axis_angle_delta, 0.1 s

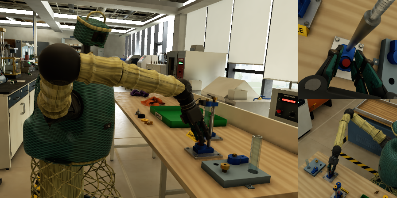R 710 -4 901, 35 36 -87, 71 -71 -1, 29. Base. Camera 980 -999 1216, -47 87 -16, 87 48 5

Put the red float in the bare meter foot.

position: 0.0 0.0 0.0; gripper: 3.6
base: 0.0 0.0 0.0
